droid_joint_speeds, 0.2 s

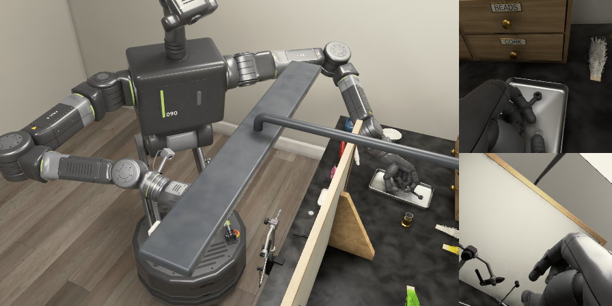R joints 96 49 -86 109 -136 21 -132, 593 -49 953, 43 48 -77, 57 52 64, 5, tips 15 32 125, 16 61 126, 7 44 75, -10 40 66, -22 39 59. L joints -46 92 33 98 36 -42 122, 509 584 760, 49 -18 -85, -34 -94 0, 7, tips 17 -31 106, 18 -63 108, 7 -44 74, -10 -40 65, -21 -40 59. Torso joints 172. Camera 1148 -219 1597, -74 27 -61, 34 94 0

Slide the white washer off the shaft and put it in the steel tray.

[0.00, 0.00, 0.00, 0.00, 0.00, 0.00, 0.00, 0.95, 0.000, 0.000, 0.000, 0.000, 0.000, 0.000, 0.000, 0.000, 0.000, 0.000, 0.000, 0.000, 0.000, 0.000, 0.000, 0.14, -0.15, 0.09, 0.08, 0.13, -0.14, -0.30, 0.92, 0.000, 0.000, 0.000, 0.000, 0.000, 0.000, 0.000, 0.000, 0.000, 0.000, 0.000, 0.000, 0.000, 0.000, 0.000, 0.000]
